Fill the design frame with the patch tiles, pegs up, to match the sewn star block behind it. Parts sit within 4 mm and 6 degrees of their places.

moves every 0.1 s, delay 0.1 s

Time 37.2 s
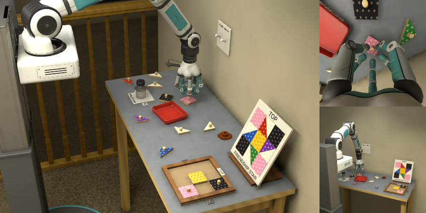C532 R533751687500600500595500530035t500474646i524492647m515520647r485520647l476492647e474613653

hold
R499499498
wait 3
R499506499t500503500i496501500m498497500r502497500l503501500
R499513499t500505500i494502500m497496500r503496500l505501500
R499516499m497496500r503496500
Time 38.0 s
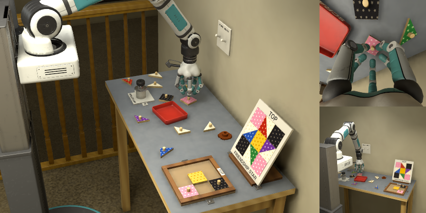C532 R533753687501600500595499530034t500475646i524492647m515520647r485520647l476493647e474613653

R499514499t500505500i494502499m496495500r503496500l505501500
R499508498500500500500t500505500i494502499m496495500r503496500l505502500
R499503498i494502500m496495500r504496500l505502500
Rt500505500m496495499r504496500l505502500
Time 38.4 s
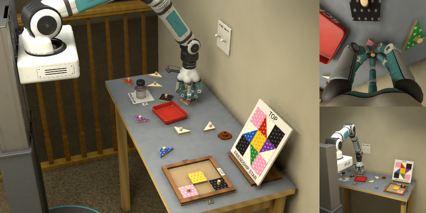C532 R533759687500600500595500530022t500481646i517495647m511515647r489515647l482494647e475618654

Rt500505500i495502500m496495499r504495500l505502500
Rt500505500i494502499m496495499r503495499l505502499
Rt500505500i494502499m497496500r503495499l506502499
Rt500501500i497501499m499498499r502498499l503501499
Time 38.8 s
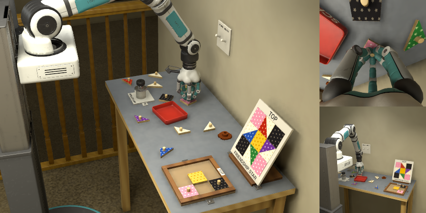C532 R533759687500600500595500530010t500487647i512496647m507510647r492511647l487496647e475618654

Rt500505497i492502495m496494495r505493495l508503495
R499498499t500509494i487504491m492489491r509488491l514504491
R499491499t500511493i484505489m490487489r510486489l516505489
R500480499m491488491r509487490l515505490
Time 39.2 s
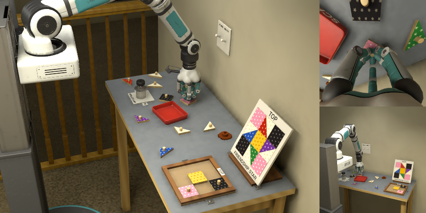C532 R533759687500600500595500530008t500488647i511496647m507509647r493510647l488496647e475618654

R500468499
R499458498t500509494
R499450495500502501500
R500446490500503501500
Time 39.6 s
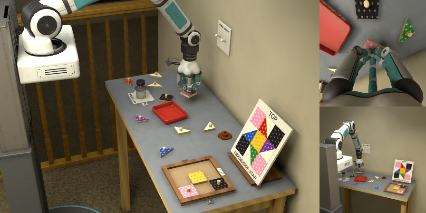C532 R533746687501600500595500530006t500488646i510497646m506508646r494509646l488496646e473608652

R501445481500503500500
R503448471500503500500
R504453459500504500500
R505460449500504501500
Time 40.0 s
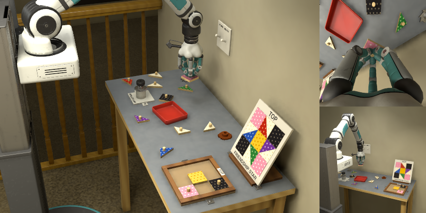C532 R534723679501600500597499526006t500488646i510496646m506508646r494509646l488496646e467591645

R506468442500504501500
R506476438499505500500
R505483435499505500500
R505488434500505500500
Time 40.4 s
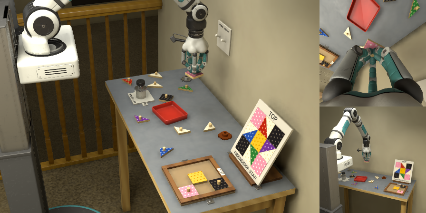C532 R537710659500600501598500520006t500488646i510496646m506508646r494509646l488496646e463580632

R505493434500505500500
R505497433499506500500
R505500433499506500500
R504502433500505500500
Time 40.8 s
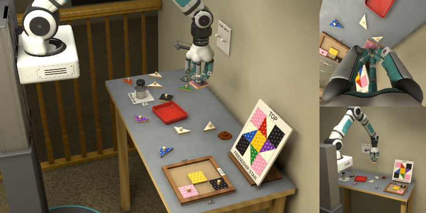C532 R540706627500600500599500511006t500488646i510496646m506508646r494509646l488496646e463576618

R503506434500505500500
R502511434499505500500
R503518436499505500500
R502524439499505500500
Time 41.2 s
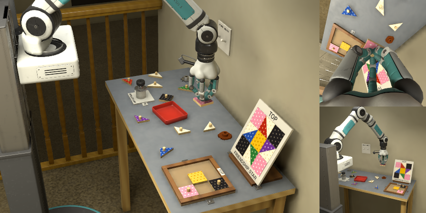C532 R542709598500600501600500503006t500488646i510496646m506508646r494509646l488496646e465579605

R501534446499504500500
R501542454499504500500i485506490m491489491r508488491l515504491
R501549467500503499500
R500551480500503499500
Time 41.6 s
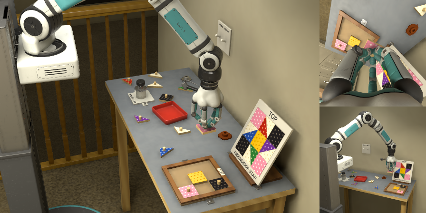C532 R543724574499600500600501497006t500488646i510497646m506508646r494509646l488496646e472590593

R499548491
R499542497499501499500
R499533500
R499525501
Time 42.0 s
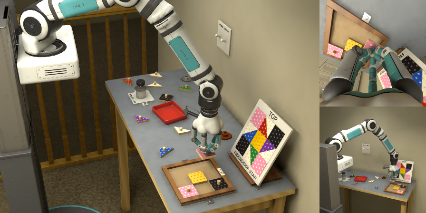C532 R543745568500600501600500494006t500488646i510497646m506508646r493509646l489496646e479605587

R499515501
R498509501
hold
R499500501
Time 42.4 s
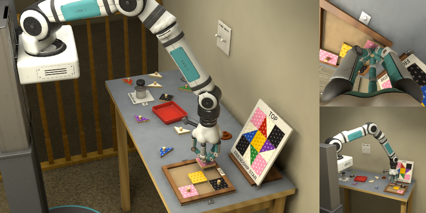C532 R543753568500600500600500494006t500488646i510497646m506508646r493509646l489496646e481611587

hold
hold
hold
R499499500
R499499501
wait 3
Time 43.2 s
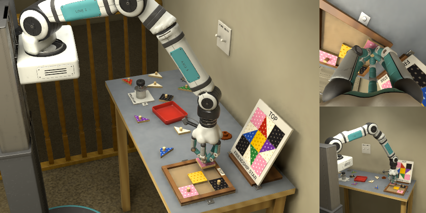C532 R543753569500600500600500494006t500488646i510497646m506508646r493509646l489496646e481612587

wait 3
R499500500500501500500
R499501501
R499503501500501500500
R499505500
R499505500
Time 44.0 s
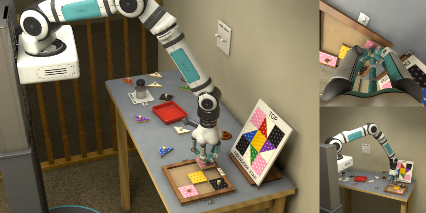C532 R543754569500600500600500492006t500488646i510497646m506508646r493509646l489496646e481612587

R500504501
R500504502
R499503502
hold
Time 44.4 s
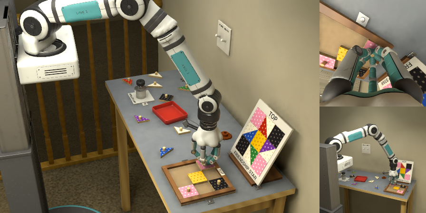C532 R543756569500600500600500492006t500488646i510497646m506508646r493509646l488496646e482615587

hold
R500500501t500507496i488503493m494492494r506491494l511504493
Rt500502499i496501498m498497498r502497498l504501498
R500500501t500499500i501500500m500501500r500501500l500500499
Rl499500500
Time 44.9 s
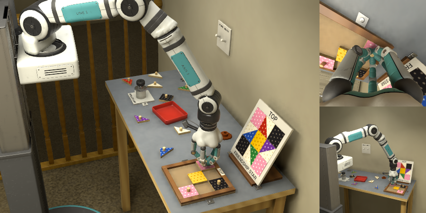C532 R543757569500600500600500492008t500487646i510496647m506509646r492510647l487495647e482615587

Ri501500500m501501500r500501500
Rt500499500i501500500
Rt500497500i503499500m502502500r498502500l498500500
Rt500500499i500500499m500500499r500500499l500500499
R499494500t500498500i503499500m502502500r498503500l497499500
R499485500t500494500i508498500m504506500r496506500l493498499
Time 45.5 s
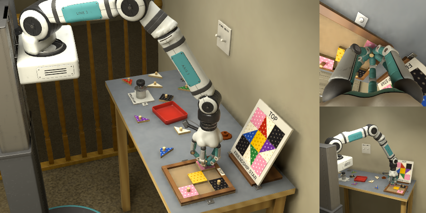C532 R544757569500600500600500492012t500485646i512496646m507510646r491511646l485495646e482615587

R498477503499498497500t500490501i511497501m507509501r494509501l490497500
R497473507498496495500i510497500m506508501l492498500
R497472514498495493500m504506501r497505500
R497475522498495491500i503499500
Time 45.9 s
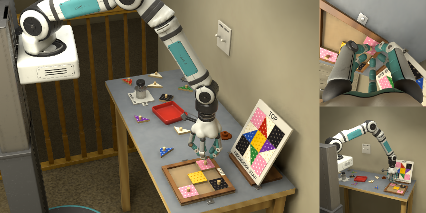C532 R543748571506600498600494496031t500475647i522493646m513518646r486519647l477492646e480607589

R496480529497494489500
R495484533497493487500
R494488536497492485500
R494491538497492484500
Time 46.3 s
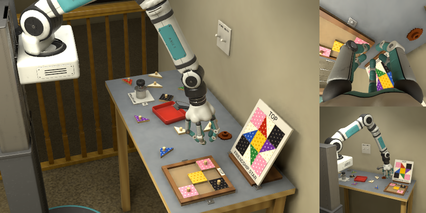C532 R543740584523597496597477506035t500475647i524492646m515521647r485521646l476492646e475594596

R494494540497491483500
R494496541497491483500
R493498542498490483500
R492499542499490483500
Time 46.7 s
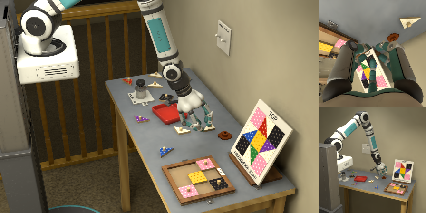C532 R541737601547588496587454520035t500475647i524492646m515521647r485521646l476492646e472588605

R490500545499488483500
R489500550499487483500
R486500555499485487500
R484499559498484493500
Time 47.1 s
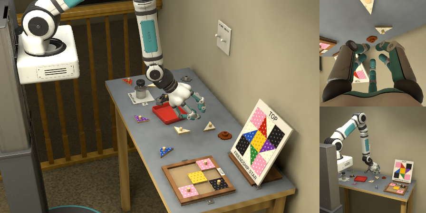C532 R537737623567574505568436536035t500475647i524492646m515521647r485521646l475492646e474590616

R482499559497484502500
R480499558496484510500
R481498553495485514500
R482498547494486516500
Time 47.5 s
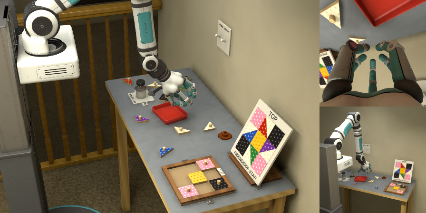C532 R529737649560578516561442554035t500475647i524492646m515521647r485521646l476492646e471589631

R483498542494488518500
R483498540493489518500
R483499540493490518500
R481501540492490517500
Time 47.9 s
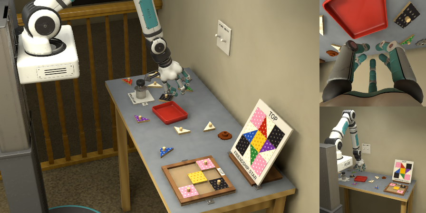C532 R520737668535592516562465570035t500475647i524492646m515521647r485521646l476492646e464585640

R480505540491490517500
R478509543491491516500
R480515537492492514500
R485520528494493511500
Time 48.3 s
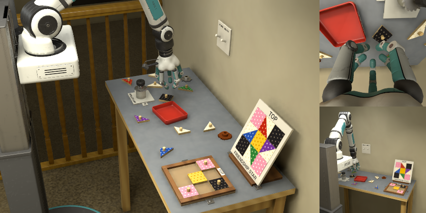C532 R512740683513599507558487581035t500475647i524492646m515521647r485521646l476492646e462589651

R491520516496495507500
R495518506498497504500
R498513501
R499509499
